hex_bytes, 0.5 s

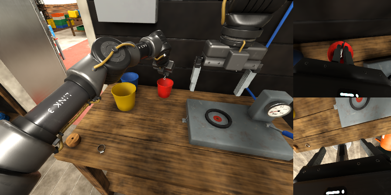R 191 196 276, 0 100 0, 98 0 -19, 110. L 120 362 668, 29 80 53, 88 0 -48, 11. Camera 518, 0 64 77, 100 0 0

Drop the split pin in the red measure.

8008008008008008000005E6827AC9800800800EE6
